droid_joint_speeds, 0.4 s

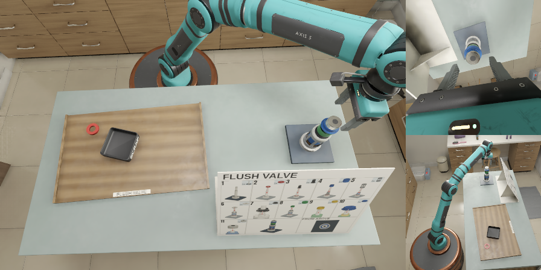R joints -7 25 49 0 106 -45, 867 97 1124, -1 0 -100, -78 62 0, 70. Base. Camera 868 -363 1688, -31 20 -93, 60 80 -3

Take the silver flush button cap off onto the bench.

[0.00, -0.01, 0.01, 0.01, -0.02, 0.00, 0.36, 0.000, 0.000, 0.000]
